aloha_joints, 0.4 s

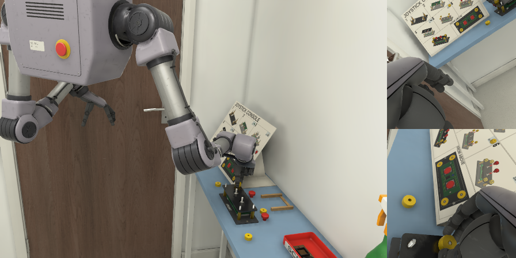R joints -13 28 96 33 -47 -8, 406 -412 865, -2 1 -100, 99 15 -1, 17, tips 15 32 124, 22 63 126, 5 64 125, -12 41 58, -27 38 54. L joints -17 -2 139 25 -94 -39, 320 190 1018, 0 0 -100, -70 72 0, 96, tips 15 12 123, 26 -105 124, 5 -106 125, -16 -106 122, -40 -102 103. Torso joints 615. Base. Camera -721 -684 1484, 87 37 -34, 41 -91 6
[-0.303, -0.027, 2.430, 0.432, -1.645, -0.673, 1.00, 0.015, 0.012, 0.123, 0.026, -0.105, 0.124, 0.005, -0.106, 0.125, -0.016, -0.106, 0.122, -0.040, -0.102, 0.103, -0.222, 0.483, 1.677, 0.568, -0.816, -0.142, 0.17, 0.015, 0.032, 0.124, 0.022, 0.063, 0.126, 0.005, 0.064, 0.125, -0.012, 0.041, 0.058, -0.027, 0.038, 0.054, 0.615, 0.000, 0.000, 0.000]

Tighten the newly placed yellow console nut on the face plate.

[-0.302, -0.030, 2.429, 0.430, -1.646, -0.675, 1.00, 0.015, 0.012, 0.123, 0.026, -0.105, 0.124, 0.005, -0.106, 0.125, -0.016, -0.106, 0.122, -0.040, -0.102, 0.103, -0.174, 0.225, 1.616, -0.251, -0.974, 0.867, 0.02, 0.017, 0.052, 0.117, 0.021, 0.051, 0.122, 0.005, 0.054, 0.121, -0.011, 0.041, 0.056, -0.027, 0.040, 0.051, 0.615, 0.000, 0.000, 0.000]
